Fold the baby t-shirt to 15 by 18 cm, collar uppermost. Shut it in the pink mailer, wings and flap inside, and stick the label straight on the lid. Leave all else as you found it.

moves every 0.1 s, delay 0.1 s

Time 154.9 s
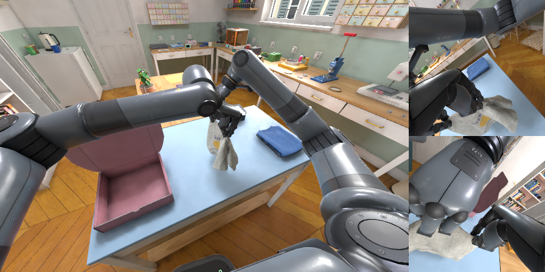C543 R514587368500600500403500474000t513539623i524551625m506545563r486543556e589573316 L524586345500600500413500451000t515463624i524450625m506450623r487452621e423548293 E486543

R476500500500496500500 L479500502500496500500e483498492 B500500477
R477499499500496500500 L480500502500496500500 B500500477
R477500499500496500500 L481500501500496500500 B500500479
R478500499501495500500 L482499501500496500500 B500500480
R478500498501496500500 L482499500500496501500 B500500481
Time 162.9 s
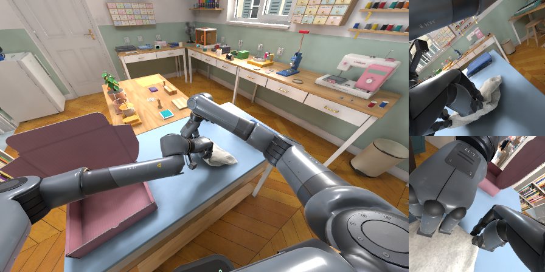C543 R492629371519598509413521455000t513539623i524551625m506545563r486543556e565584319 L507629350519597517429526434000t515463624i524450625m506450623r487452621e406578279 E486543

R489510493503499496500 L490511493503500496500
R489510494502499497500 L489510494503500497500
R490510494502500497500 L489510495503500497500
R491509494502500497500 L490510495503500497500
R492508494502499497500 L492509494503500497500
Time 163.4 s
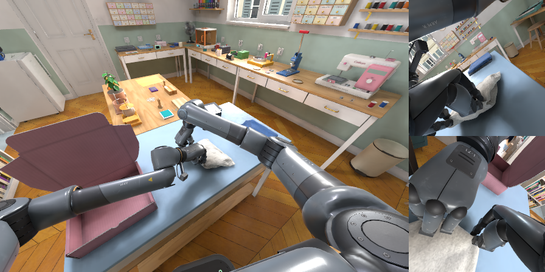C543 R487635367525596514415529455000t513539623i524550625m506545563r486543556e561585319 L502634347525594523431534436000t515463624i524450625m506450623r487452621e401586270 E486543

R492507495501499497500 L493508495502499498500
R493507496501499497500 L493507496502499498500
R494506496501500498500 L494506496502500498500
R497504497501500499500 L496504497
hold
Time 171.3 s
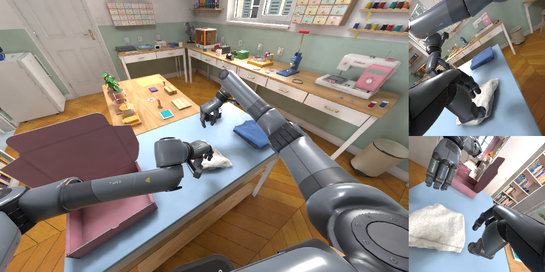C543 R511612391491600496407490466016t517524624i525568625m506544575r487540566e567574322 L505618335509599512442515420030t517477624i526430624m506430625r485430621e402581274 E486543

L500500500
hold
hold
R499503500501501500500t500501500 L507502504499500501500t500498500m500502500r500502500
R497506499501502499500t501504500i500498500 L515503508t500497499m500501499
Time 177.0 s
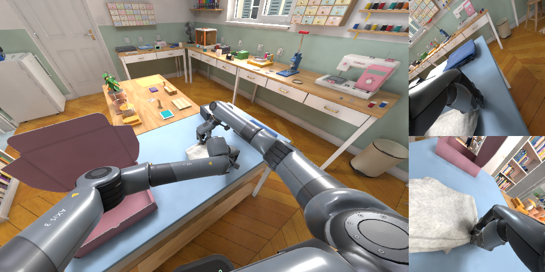C543 R506644390499600500401499485000t517538624i524554626m506544575r487540567e566588318 L537645352500600501434500425000t516463625i524448625m506448626r487452621e441586291 E486543

Rt500508498i499492497 Lt504470488i499517493m500509496
Rt502516495i499483494m500500497r500500498 Lt504468486i498518492m500510495
Rt503523491i498476489r500500497
Rt504525490i498476488m500500497r500500497
Rm500500497r500500497
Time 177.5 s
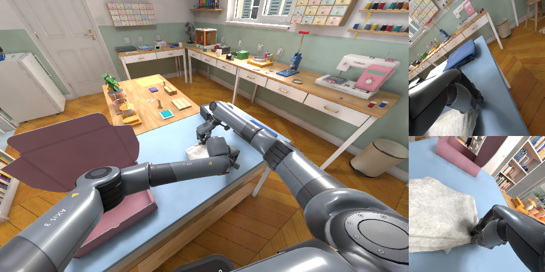C543 R506644390500600500401500485000t514539624i524552625m506544572r487540564e566588318 L537645352500600501434500425000t515461625i524451624m506448625r487452621e441586291 E486543

Ri498477489m500500497r500500497
Rm500500497r500500497
Rm500500497r500500497
Rm500500497r500500497
Rm500500497
Rt506523491m500500497r500501498
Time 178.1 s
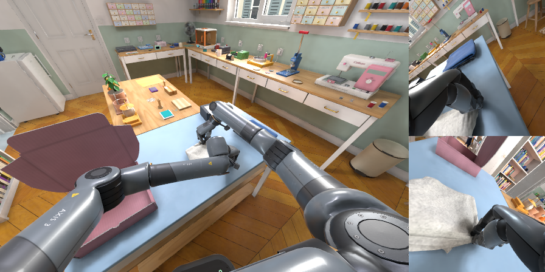C543 R506644390500600500401500485000t513540624i524552625m506544567r487540559e566588318 L537645352500600501434500425000t515461625i524451624m506448625r487452621e441586291 E486543

Rm500500497
Rm500501498r500501499
Rr500501499
Rr500501499
Rr500501499
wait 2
R500500500 L499499500
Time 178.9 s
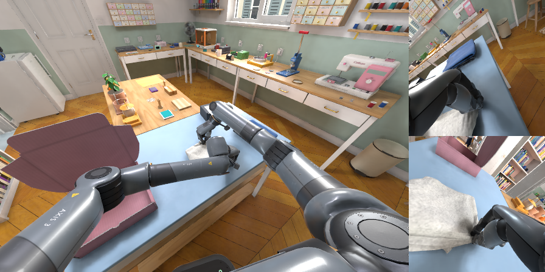C543 R506644390500600500401500485000t513540624i524552625m506545563r486543556e566588318 L537645352500600501434500425000t515461625i524451624m506448625r487452621e441586291 E486543

R499496500 L498496500
R499492500 L498491500
R498489500 L498488499
R498488499 L498487498
R498488499 L498488499
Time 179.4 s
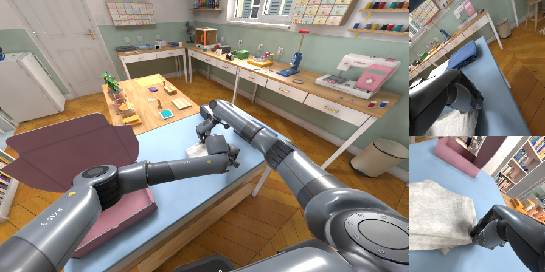C543 R505642389500600500401500485000t512541624i524551625m506545563r486543556e567587317 L536641351500600500434500425000t515461625i524451624m506448625r487452621e440585291 E486543

R499490500 L498490499
R499492500 L498492500e496493502
hold
hold
L500500499
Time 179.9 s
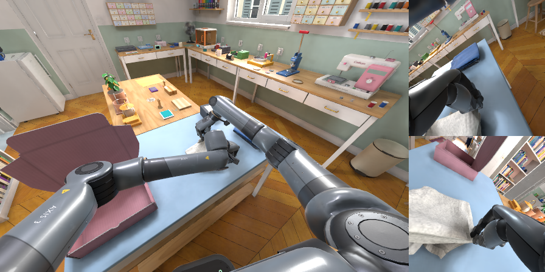C543 R505637389500600500401500486000t511542623i524550625m506545563r486543556e568586318 L535637351500600500434500425000t515461625i524451624m506448625r487452621e438582292 E486543

hold
R499499499 L499499500
R498493499 L498494499
R497488498500500499500 L496488498500500499500
R495484497 L494483497501500499500
R494483496500500499500 L492481496
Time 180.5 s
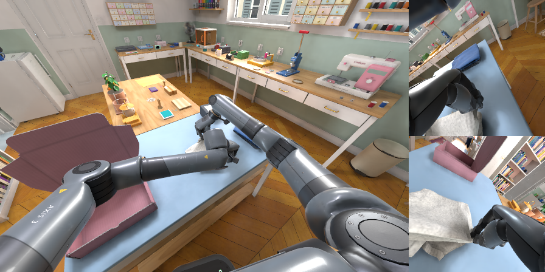C543 R504634389500600500401500485000t511543623i524549624m506545563r486543556e568586318 L534634351500600500434500425000t515461625i524451624m506448625r487452621e436581292 E486543

R492481495500500498500 L490479495501500499500
R491480494 L489479494501500499500
R489480493500500498500 L487478493501500499500
R488480492 L486479492501500499500
R487482491500499498500 L485481491501500499500
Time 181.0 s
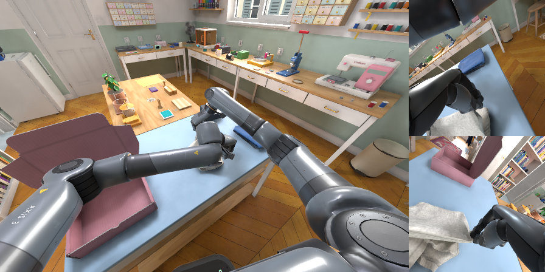C543 R500625386503600500401503485000t511543623i524549624m506545563r486543556e568583319 L529624348502600502434503425000t515461625i524451624m506448625r487452621e428578291 E486543

R486484491500499498500e498492504 L484482491502500499500e480492495
R484485490501498498500 L482483490502500499500
R483485490501497497500 L481484489502500498500
R481487488500497497500 L480486487502500498500
R481488488500497497500 L479488487502500498500
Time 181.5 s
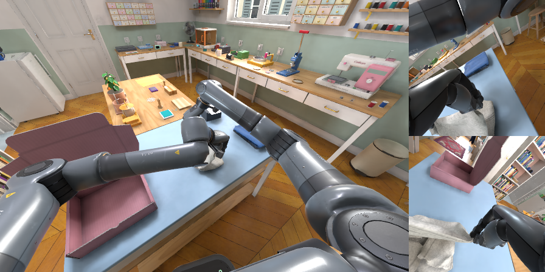C543 R491615381508600501402508482000t511543623i524549624m506545563r486543556e566579321 L520613343505600506434508425000t515461625i524451624m506448625r487452621e417575287 E486543

R482490488501497497500 L479489487
R481491488501497498500 L480491487501500499500
R482493488500498498500t508520492 L481493487502500499500
R484494489500498498500 L483495488502500499500
R485496491501498498500 L484496490501500499500e483496486
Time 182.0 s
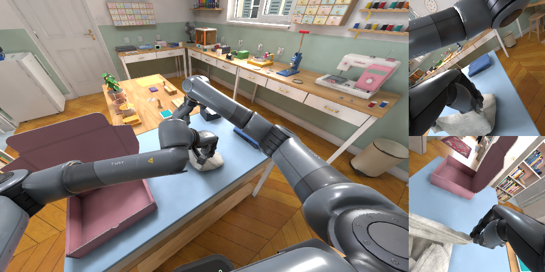C543 R481610375512599503403513478000t511543623i524549624m506545563r486543556e560577322 L509607336508599510435513425000t515461624i524451624m506448625r487452621e405574279 E486543

R488497493 L487497492501500499500e486495488
R493498495 L493498495
R498500498500499500500
hold
hold
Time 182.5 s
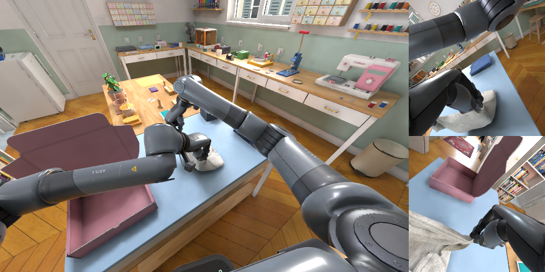C543 R476609372514599504404515476000t511544623i524548624m506545563r486543556e557576323 L503606332510599512435515426000t515461624i524451624m506448625r487452621e399574274 E486543

hold
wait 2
L500500500
R499500498 L498500499
R496500495 L494501497
R493501492 L490501496
